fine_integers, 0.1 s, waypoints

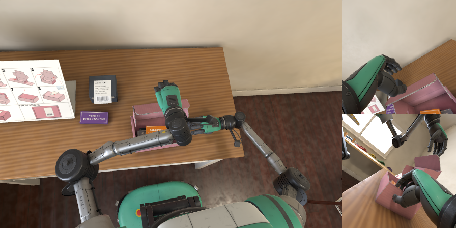R 405 -139 72, 2 73 -68, -1 68 73, 22, tips 15 29 124, 21 65 125, 4 65 125, -12 65 121, -28 67 109. L 491 -25 322, 32 0 -95, -95 0 -32, 45, tips 14 -17 124, 21 -77 125, 4 -77 126, -12 -78 122, -28 -80 109. Base. Camera 187 126 1105, 29 -18 -94, -18 -98 13
40546,-13902,7250,-79,28594,12466,2170,1521,2869,12448,2099,6547,12537,390,6531,12495,-1244,6511,12137,-2761,6733,10901,49071,-2470,32203,-20477,20403,-3445,4541,1445,-1674,12421,2118,-7696,12542,398,-7735,12556,-1220,-7771,12183,-2793,-7996,10893,0,0,0

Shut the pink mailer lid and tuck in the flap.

40327,-13876,5318,104,28918,11956,590,1536,2866,12448,2029,4811,12035,445,5308,12127,-1241,6505,12134,-2767,6766,10899,53004,-3197,30203,-21321,21223,-1975,4673,1452,-1632,12422,2115,-7725,12541,391,-7759,12559,-1218,-7804,12186,-2787,-8032,10891,70,-4,-1
